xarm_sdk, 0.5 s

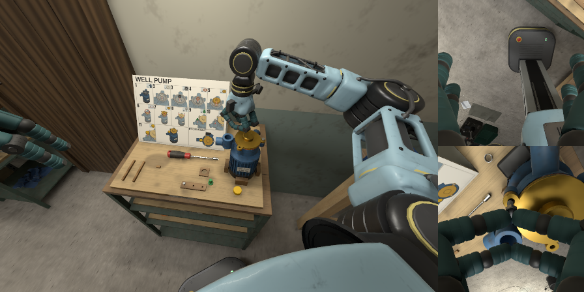R 465 -255 1028, 0 0 -100, -95 -31 0, 0, tips 19 -8 109, 19 9 109, -19 6 107, -19 -6 107. L 362 196 1205, 0 0 -100, 0 -100 0, 112, tips 19 66 131, 19 -66 131, -19 -66 131, -19 66 131. Base. Head -24 49. Camera 125 -32 1392, 60 -27 -75, -41 -91 0
right.set_servo_cartesian([464.6, -254.5, 1028.2, 179.9, 0.0, -72.1])
right.set_gripper_position(2)
right.move_thumb(18.6, -7.8, 108.7)
right.move_index(18.6, 8.7, 109.4)
right.move_middle(-18.6, 5.7, 107.2)
right.move_ring(-18.6, -5.7, 107.4)
left.set_servo_cartesian([361.9, 195.9, 1205.4, 180.0, 0.1, 0.1])
left.set_gripper_position(850)
left.move_thumb(18.6, 66.1, 131.0)
left.move_index(18.6, -66.1, 131.0)
left.move_middle(-18.6, -66.1, 131.0)
left.move_ring(-18.6, 66.2, 131.0)
base.move(0.0, 0.0, 0.0)
head.move(-24.1, 48.7)

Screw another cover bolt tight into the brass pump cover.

right.set_servo_cartesian([464.7, -254.7, 1012.9, 179.9, 0.0, -72.1])
right.set_gripper_position(0)
right.move_thumb(18.6, -2.9, 104.8)
right.move_index(18.6, 0.6, 103.3)
right.move_middle(-18.6, 0.7, 103.4)
right.move_ring(-18.6, 0.1, 103.4)
left.set_servo_cartesian([361.9, 195.8, 1205.4, 179.9, 0.1, 0.1])
base.move(0.1, 0.0, 0.0)
